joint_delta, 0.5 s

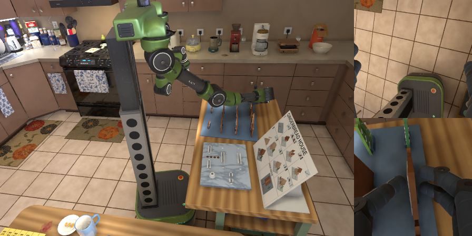R joints -12 42 43 56 -99 16, 683 87 119, 29 68 -67, 93 -36 4, 15, tips 0 -18 145, 12 15 147, -12 15 147. L joints 60 -7 132 14 -103 109, 230 546 158, -28 35 -89, 93 -13 -35, 126, tips 0 75 145, 12 -74 147, -12 -74 147. Torso joints 752. Base. Camera 100 -1192 942, 4 82 -57, 99 -9 -6

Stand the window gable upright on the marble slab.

R500500500500500500485t500508500i500489500m500489500 B500500500
